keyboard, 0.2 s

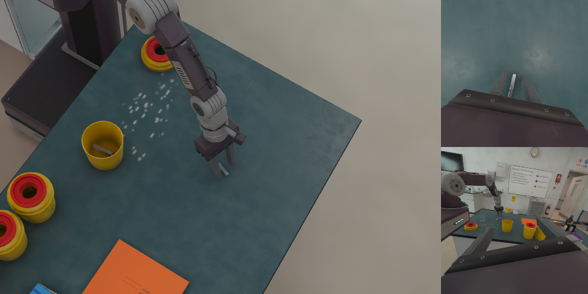R -645 1384 918, 86 10 -51, -44 -36 -82, 110. L 130 1679 658, 22 94 -26, -77 0 -64, 38. Camera 1710, 7 92 39, 100 -7 0

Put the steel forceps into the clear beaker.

L> f4 s1 x12
